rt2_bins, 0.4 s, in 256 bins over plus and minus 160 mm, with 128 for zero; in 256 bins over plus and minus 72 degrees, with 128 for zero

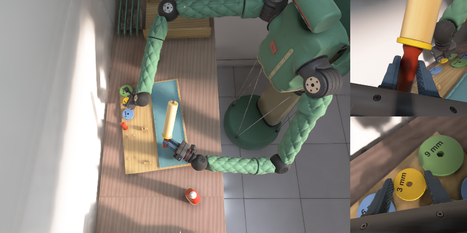R 990 -211 45, 46 -48 -75, -71 -70 1, 54. L 854 167 198, 57 -80 20, -56 -56 -61, 27. Base. Camera 875 544 1607, -8 -33 -94, -93 37 -5

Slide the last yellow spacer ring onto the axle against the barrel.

0 142 133 155 129 138 154 154 128 128 128 128 128 128 255 128 128 128
